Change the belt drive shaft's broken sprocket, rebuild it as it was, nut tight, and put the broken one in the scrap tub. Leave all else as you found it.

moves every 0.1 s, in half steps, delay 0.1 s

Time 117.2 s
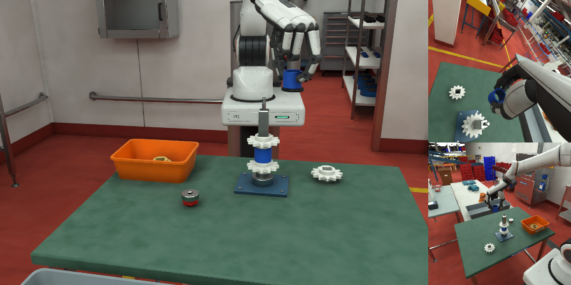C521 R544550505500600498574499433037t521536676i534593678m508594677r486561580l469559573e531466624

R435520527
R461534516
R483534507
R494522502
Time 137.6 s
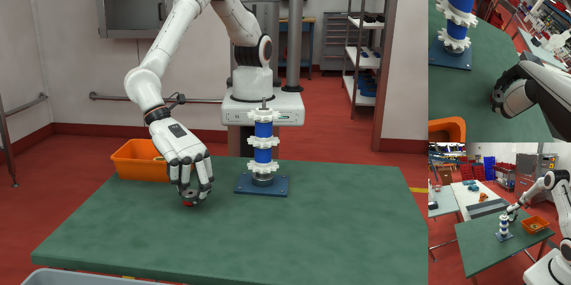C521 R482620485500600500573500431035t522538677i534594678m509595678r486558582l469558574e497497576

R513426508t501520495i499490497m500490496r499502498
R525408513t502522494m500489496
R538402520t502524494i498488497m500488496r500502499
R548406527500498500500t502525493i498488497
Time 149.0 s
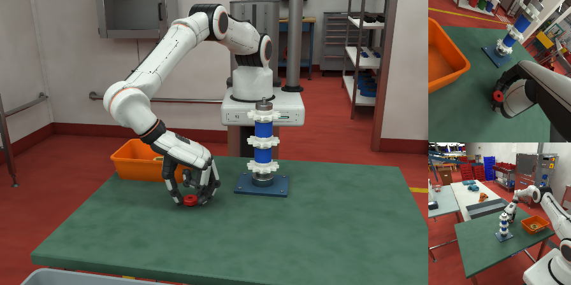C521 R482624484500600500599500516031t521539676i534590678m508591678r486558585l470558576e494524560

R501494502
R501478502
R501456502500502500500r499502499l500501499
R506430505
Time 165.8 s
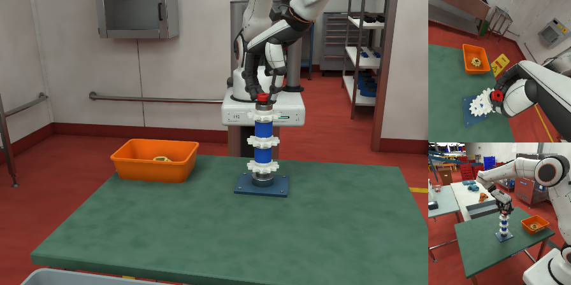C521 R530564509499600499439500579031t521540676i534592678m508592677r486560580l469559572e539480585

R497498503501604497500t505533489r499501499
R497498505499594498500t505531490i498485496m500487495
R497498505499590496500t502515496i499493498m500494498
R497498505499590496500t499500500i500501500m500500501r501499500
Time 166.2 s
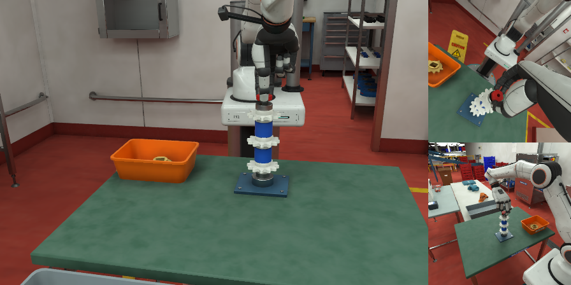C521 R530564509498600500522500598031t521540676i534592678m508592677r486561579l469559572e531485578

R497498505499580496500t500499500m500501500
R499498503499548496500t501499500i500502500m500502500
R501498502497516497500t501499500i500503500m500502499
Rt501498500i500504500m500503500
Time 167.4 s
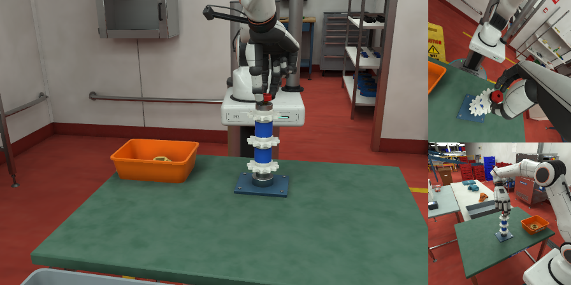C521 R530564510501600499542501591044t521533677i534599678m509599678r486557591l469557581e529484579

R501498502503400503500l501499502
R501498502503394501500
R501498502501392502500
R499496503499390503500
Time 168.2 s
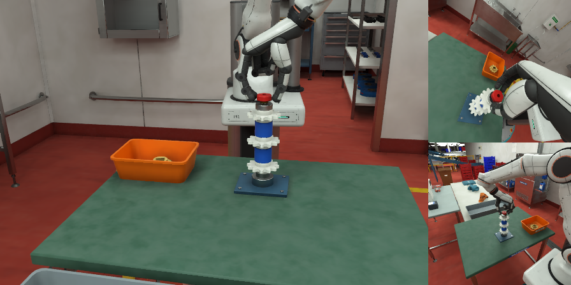C521 R530565510501600500405501532044t521533677i534599678m509599678r486557594l470556584e540472600

R499494504498396501500
R499496504498398501500
R499496503497406499500
R501496502497414499500
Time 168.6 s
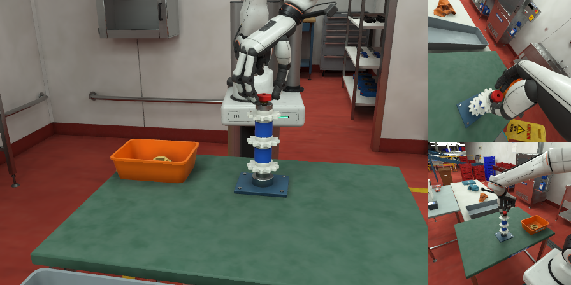C521 R530564510500600501407501464044t521533677i534599678m509599678r486557594l470556584e535466623

R499498503496424499500
R499498504496438499500
R497496503497452499500
R498496501497460499500
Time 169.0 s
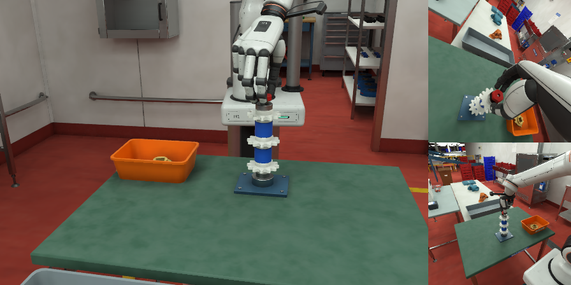C521 R530565510499600501450501413044t521533677i534599678m509599678r486557594l470556584e532465637

R498498501497460499500
R497498503497460499500
R496496501499460498500
R496496499499462498500
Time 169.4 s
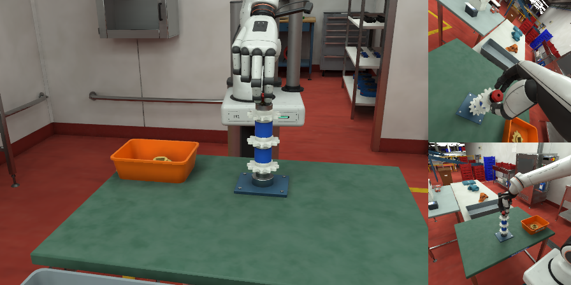C521 R530565510499600501479500402044t521533677i534599678m509599678r486557594l470556584e533465640

R497498499499464498500
R498500501499464498500
R498498501499462498500
R498498501499462498500
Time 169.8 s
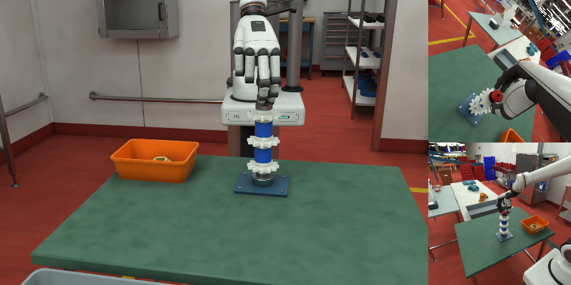C521 R530564510499600501508501400044t521533677i534599678m509599678r486557594l470556584e533465638

R498498501499458498500
R498500501499454498500
R498498501499450498500
R498498501501450497500
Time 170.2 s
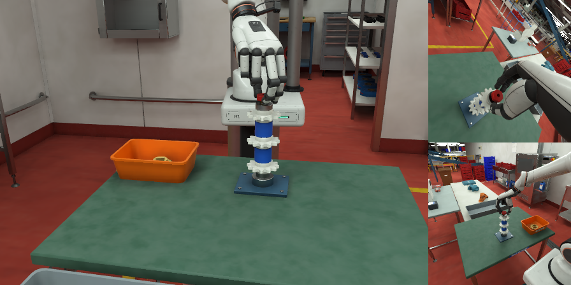C521 R530564510499600500540500408044t521533677i534599678m509599678r486557594l470556584e532465633

R498500501501444497500
R498500501501432497500
R498500501501420497500t501503500i500499500m500498500
R498500501504412499500t501506500i500496500m500495500
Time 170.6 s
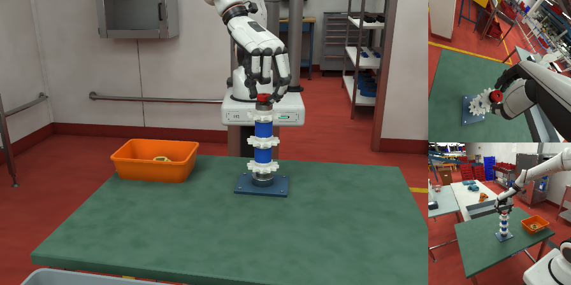C521 R530564510499600499576500435044t521533677i534599678m509599678r486557594l470556584e529466621

R499502503504406499500
R501502502504432499500t500505500i500496500m500495500
R501500502504472499500t500499500i500496500m500495500
R499498503i500496500m500501500
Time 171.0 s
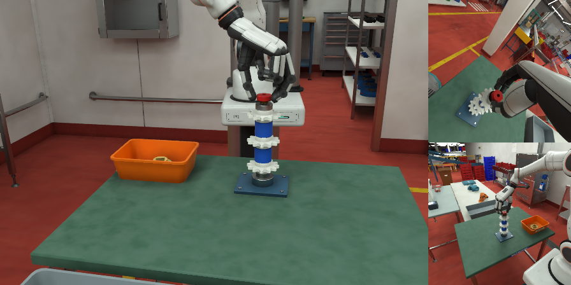C521 R530564509500600498600500491035t522538677i534595678m509594678r486557594l470556584e524471604

Rt500503499i499500500m500499500
Rt501517496i499495498m499494497r500500498l500500498
Rt502526493i498490497m499488496r500500496l501500496
R499498504500530500500r500500496l501501496
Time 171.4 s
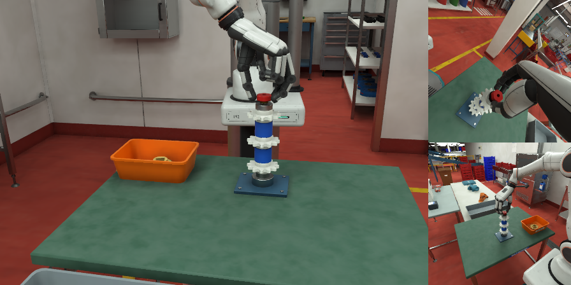C521 R530564509500600500600500493033t522539676i534593678m509593678r486557593l470556584e523472602

R501498504500570500500t502522494r500500496l501501496
R501498504498590501500t502525493i498488497m500488496r500500496l501501497
R501498502498590501500t503529491i498487496m500487495r500501496l501501497
R501498502498582501500t503532490i498485496m500485495r500501496l500501497
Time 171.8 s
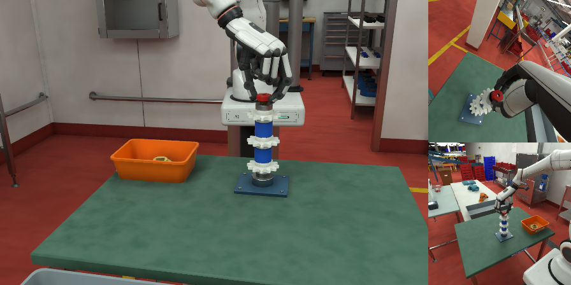C521 R530564510500600501588500452031t521540676i533593678m509592678r486557588l470557579e526468614

R501498502496570501500r500501496l500501497
R501496502496558501500r500501496l500501497
R501498502499552503500m499485494r500501496l500501497
R501498502499550503500
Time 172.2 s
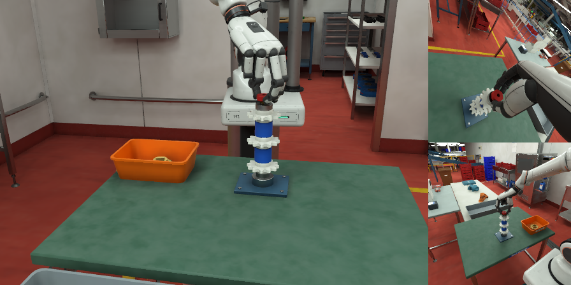C521 R530564510501600501551500414031t521540676i534592678m509592678r486558583l470558575e531465629

R501498502499546503500r499502498
R501498502499542503500
R501498502498540501500
R501498502498538501500
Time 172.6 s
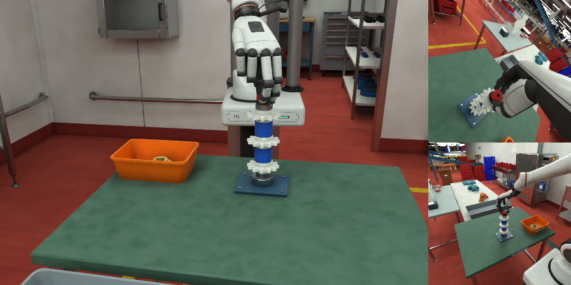C521 R530565510500600501517501402031t521540676i534592678m509592678r486560580l469559573e533465637

R501498502501536502500
R500498500501536502500
R500498500501538502500
R501498502501540502500
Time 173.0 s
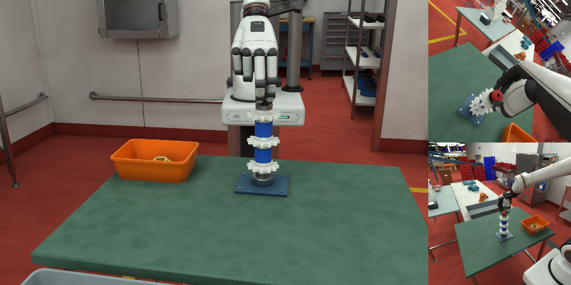C521 R530565510501600500489500401031t521540676i534592678m509592678r486560580l469559573e533465640

R500498500501540502500
R500498500501540502500
R500498500501540502500
R500498500501548502500
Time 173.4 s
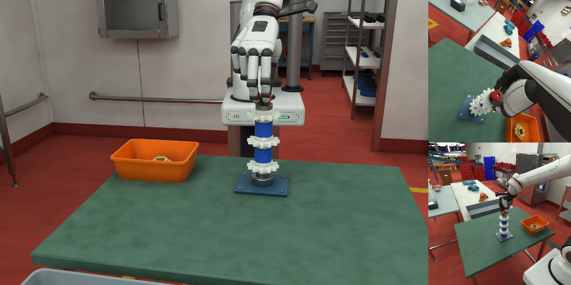C521 R530565510501600500463500407031t521540676i534592678m509592678r486560580l469559573e532465639

R500498500501566502500
R500498500501582502500
R500498500503592501500
R498498501502598499500
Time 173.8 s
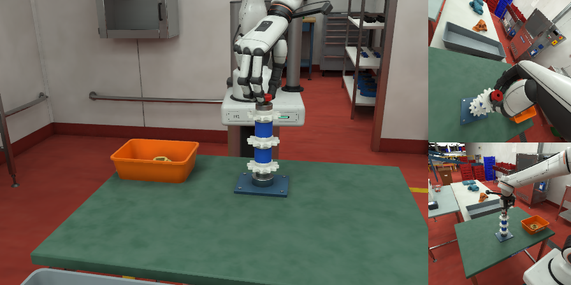C521 R530565510500600499422500438031t521540676i534592678m509592678r486560580l469559573e533465630

R498498501502600499500
R498498501503606501500
R498498501504610501500
R496498501504610499500
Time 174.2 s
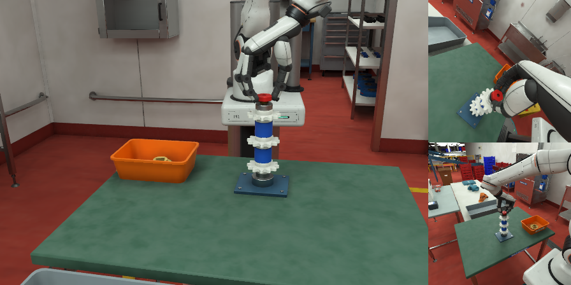C521 R530564510500600498400500499031t521540677i534592678m509592678r486560580l469559573e539469608

R496498501501610497500
R497500503501612497500
R497500503501610497500
R497500503501610497500
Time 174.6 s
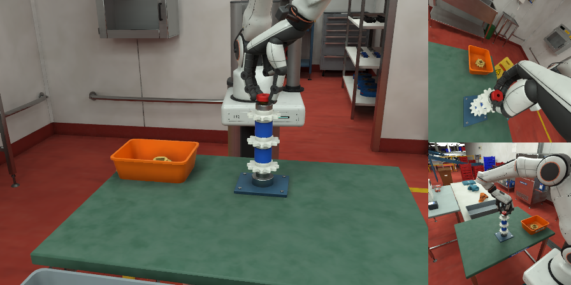C521 R530564509499600498432501573031t521540677i534592678m509592678r486560580l469559573e539479587

R497500503501606496500
R497500505501598496500
R497500505501592496500t503521494i499491497m500490496
R497500505499588496500t501505499i500498499m500498499
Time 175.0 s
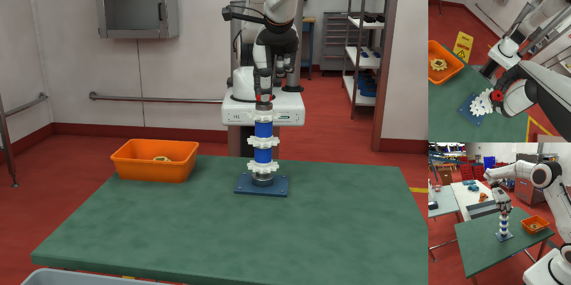C521 R530565509498600500515500599031t521540677i534592678m509592678r486560580l469559573e532485578

R497498505499584496500t500499500i500501500m500501500
R499498503499562496500i500502500m500501500
R499498503497528497500t501499500i500503500m500502500
R501498502t501498500i500503500m500502500
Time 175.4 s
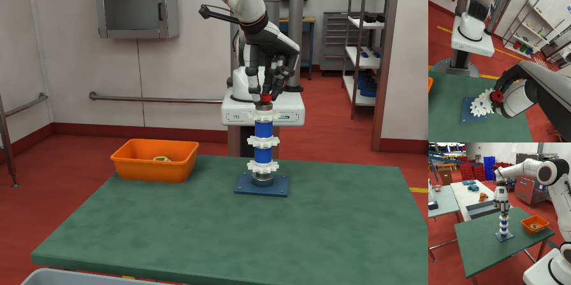C521 R530565510499600501567500574035t520538677i534593678m509594678r486560580l469559573e525483581

Rt501495500i500505501m500505500r500499502l500499502
R501498502499500498500m500504500r500498506l500499504
Rt500498500i500503500r500499505l500498504
R499500503499492498500r500499509l501498508
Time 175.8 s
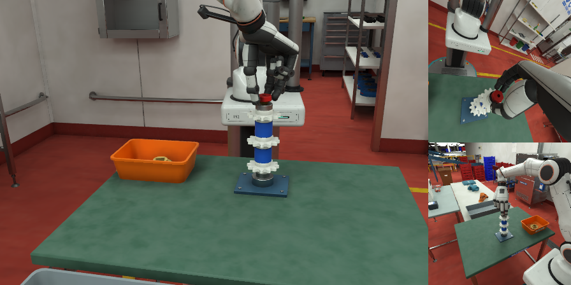C521 R530565510500600500570500572044t521534677i534598678m509599678r486559583l469558575e525482583

R499500503500460500500
R501498502500430500500r500499507l501499505
R503498501500416500500r500500503l501500502
R501500502501410502500r500500502l501500502
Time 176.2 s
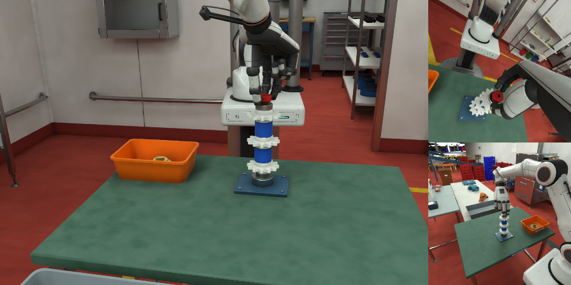C521 R530565510501600499547500588045t521533677i534599678m509599678r486557592l469556583e527484580

R501500502501406504500r500500501
R501498502501400504500
R501496502501394504500
R501496502501390502500
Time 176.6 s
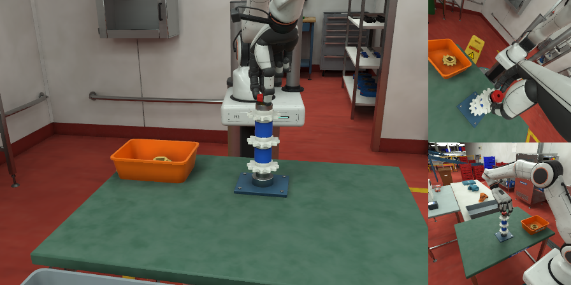C521 R530565510501600499478501598045t521533677i534599678m509599678r486557594l470556584e535483581

R501496502501390502500
R499496503501390502500
R499496503499390503500
R499496503499390503500
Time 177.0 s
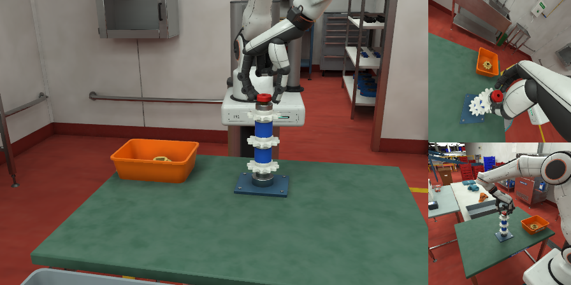C521 R530565510501600500413501550045t521533677i534599678m509599678r486557594l470556584e540474595

R501496502499390503500
R501496504498396501500
R501496504497398499500
R499496504496406499500
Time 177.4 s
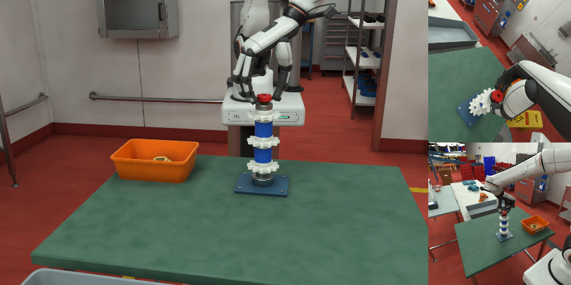C521 R530565510500600502404500471045t521533677i534599678m509599678r486557594l470556584e537467618

R499496503496414499500
R499496503497424499500
R499496503497442499500
R499496503497454499500
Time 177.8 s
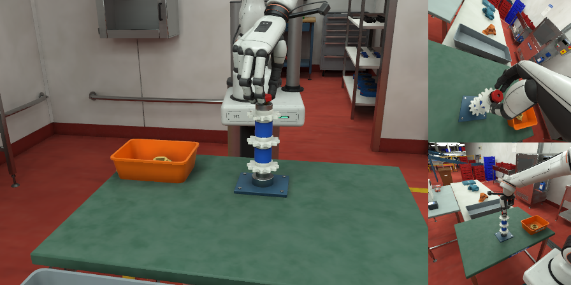C521 R530565510500600502442501418045t521533677i534599678m509599678r486557594l470556584e533465635

R499498503497458499500
R498498501497460499500
R496498501497460499500
R496496501497462499500
